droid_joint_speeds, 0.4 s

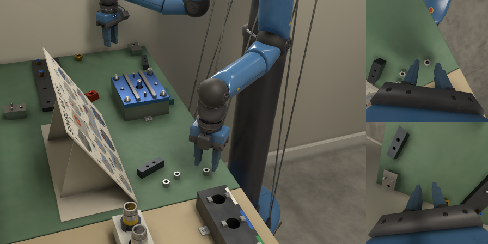R joints 41 -11 114 0 -103 19, 293 -400 952, 0 0 -100, 87 49 0, 27. L joints 26 -19 112 0 -92 11, 291 319 903, 0 0 -100, -61 79 0, 39. Torso joints 841. Base. Camera 829 1117 1711, -41 -71 -58, -88 47 4

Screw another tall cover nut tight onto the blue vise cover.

[0.00, 0.00, 0.01, 0.00, -0.01, -0.02, 0.71, 0.00, 0.00, -0.01, 0.00, 0.01, 0.00, 0.58, 0.000, 0.000, 0.000, 0.000]
